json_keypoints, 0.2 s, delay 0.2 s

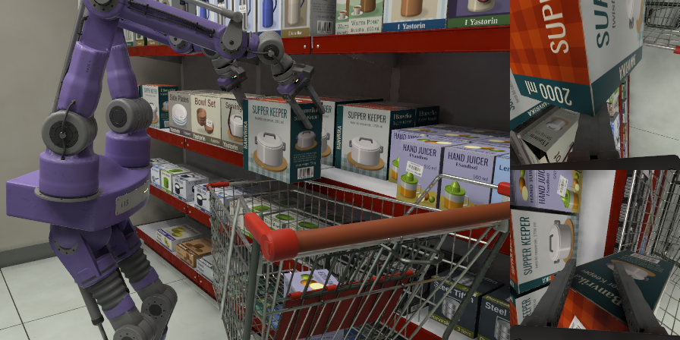R 570 46 1043, 47 41 -78, -54 -57 -62, 51. L 348 200 1038, 32 39 -86, -62 -60 -50, 0. Camera 651 -1306 1199, -18 96 -22, 98 18 0
{"right": {"points": [513.5, -3.0, 1136.4, 589.3, 66.4, 1064.9, 550.8, 25.8, 1020.4]}, "left": {"points": [309.7, 152.8, 1142.1, 341.4, 193.6, 1033.3, 353.8, 205.7, 1043.3]}}

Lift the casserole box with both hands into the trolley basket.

{"right": {"points": [545.2, -73.0, 1122.8, 623.8, -4.5, 1053.4, 585.9, -45.2, 1007.7]}, "left": {"points": [368.3, 68.0, 1133.4, 392.5, 104.8, 1021.3, 405.4, 117.3, 1030.0]}}
